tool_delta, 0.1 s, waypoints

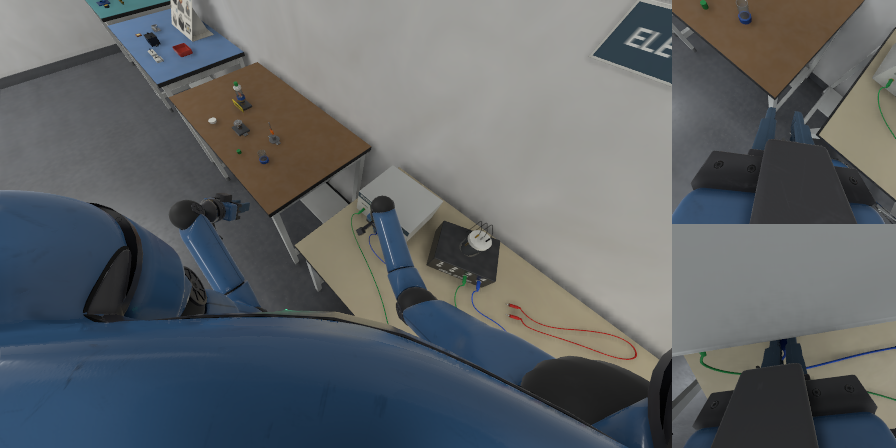R 177 829 426, 12 99 11, 68 0 -73, 11. L -324 643 430, 20 75 63, 95 0 -30, 24. Base. Camera 882, 0 87 49, 100 0 0

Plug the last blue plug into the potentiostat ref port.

R505500501500500499489 L500500500501499500500
